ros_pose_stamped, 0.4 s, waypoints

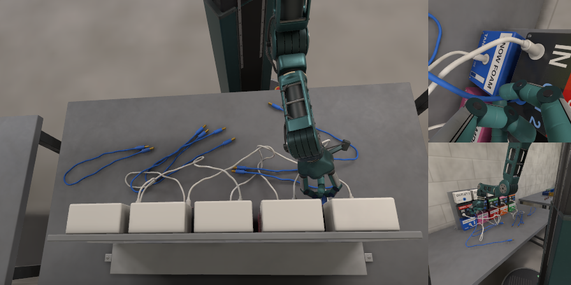R 518 -146 919, 66 -5 -75, 60 -57 56, 15, tips 0 29 106, 7 4 145, -8 5 146. Base. Camera 533 -397 1799, -33 8 -94, 51 85 -11
pose: {position: {x: 0.5180, y: -0.1457, z: 0.9195}, orientation: {x: 0.835, y: 0.424, z: 0.300, w: 0.183}}
gripper: {position: 0.0150}
thumb: {thumb_x: 0.0000, thumb_y: 0.0292, thumb_z: 0.1061}
index: {index_x: 0.0073, index_y: 0.0042, index_z: 0.1454}
middle: {middle_x: -0.0085, middle_y: 0.0049, middle_z: 0.1457}
base: {forward: 0.0000, left: 0.0000, turn_left: 0.000}

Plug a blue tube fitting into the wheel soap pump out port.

pose: {position: {x: 0.5154, y: -0.1453, z: 0.9213}, orientation: {x: 0.834, y: 0.425, z: 0.300, w: 0.183}}
gripper: {position: 0.0343}
thumb: {thumb_x: 0.0000, thumb_y: 0.0293, thumb_z: 0.1060}
index: {index_x: 0.0203, index_y: 0.0122, index_z: 0.1524}
middle: {middle_x: -0.0205, middle_y: 0.0119, middle_z: 0.1527}
base: {forward: -0.0003, left: 0.0000, turn_left: 0.000}
